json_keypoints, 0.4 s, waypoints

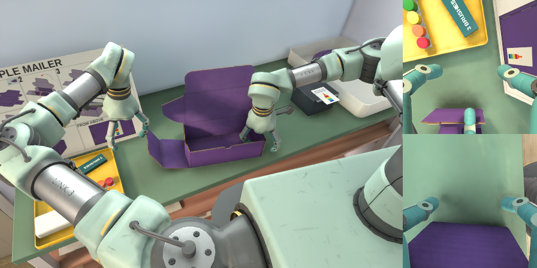R 465 -110 20, 9 -15 -99, -85 51 -15, 80, tips 0 -55 147, 48 28 147, -27 17 144. L 518 315 102, 0 12 -99, 89 45 6, 84, tips 0 50 147, 44 -25 147, -43 -25 146. Base. Camera -54 231 665, 67 -18 -73, -25 -97 0
{"right": {"points": [454.5, -92.1, 137.9, 507.1, -135.0, 27.0, 422.7, -84.1, 12.1], "thumb": [0.0, -55.4, 146.7], "index": [48.1, 27.6, 146.7], "middle": [-27.5, 17.5, 144.0]}, "left": {"points": [517.9, 300.1, 221.5, 564.2, 338.7, 105.4, 471.5, 291.5, 99.4], "thumb": [0.0, 50.5, 146.6], "index": [43.5, -25.1, 146.8], "middle": [-42.9, -24.8, 146.3]}, "base": [0.0, 0.0, 0.000]}

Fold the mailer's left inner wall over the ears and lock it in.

{"right": {"points": [454.1, -89.8, 129.5, 521.7, -143.0, 21.7, 406.7, -74.2, 1.0], "thumb": [0.0, -54.4, 146.6], "index": [47.3, 27.6, 146.8], "middle": [-75.9, 43.1, 140.4]}, "left": {"points": [518.3, 299.9, 220.6, 564.9, 338.7, 104.5, 471.6, 291.1, 98.5], "thumb": [0.0, 50.7, 146.6], "index": [43.0, -25.0, 146.1], "middle": [-43.0, -24.8, 146.1]}}
